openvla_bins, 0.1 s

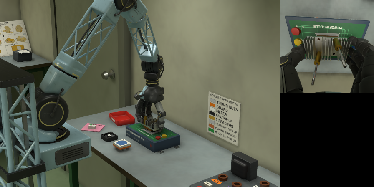R 57 127 2132, 1 95 32, -57 -26 78, 104, tips 0 -66 176, 30 61 178, 0 62 178, -30 61 178. Camera 896, 0 -95 -32

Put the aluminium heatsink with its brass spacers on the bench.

128 124 127 128 128 128 149 128 128 128 128 128 128 128 128 128 128 128 128
